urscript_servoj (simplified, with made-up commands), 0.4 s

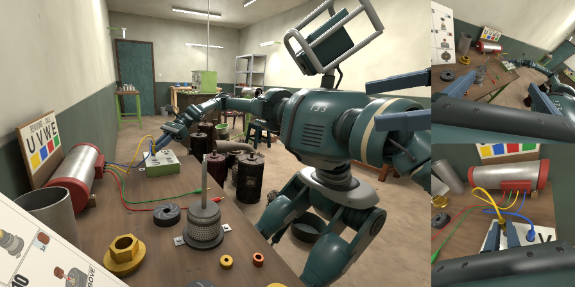R joints 90 75 -94 119 -127 34 41, 544 -259 96, 79 33 -51, 39 -92 1, 14. L joints 10 61 57 127 -53 87 13, 291 304 322, 55 -79 -27, -72 -62 33, 110. Torso joints 252. Base. Camera 630 485 348, -38 -87 -31, -92 39 3
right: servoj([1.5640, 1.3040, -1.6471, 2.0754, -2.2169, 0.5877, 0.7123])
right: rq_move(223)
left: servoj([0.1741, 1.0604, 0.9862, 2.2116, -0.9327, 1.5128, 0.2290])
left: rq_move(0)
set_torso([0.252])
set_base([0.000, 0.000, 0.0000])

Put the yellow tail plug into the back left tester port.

right: servoj([1.5325, 1.3021, -1.6490, 2.0670, -2.2614, 0.5578, 0.7405])
right: rq_move(240)
